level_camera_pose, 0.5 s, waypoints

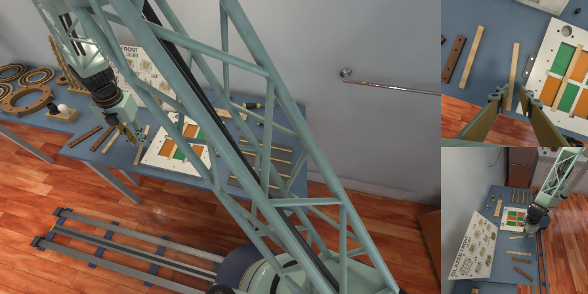R -372 651 481, 2 100 0, 100 -2 -3, 31. Base. Camera 1581, 0 82 57, 100 0 0
R407663370502600500600498497031 B500500500

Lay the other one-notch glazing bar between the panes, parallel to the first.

R405666370500600500600500498031
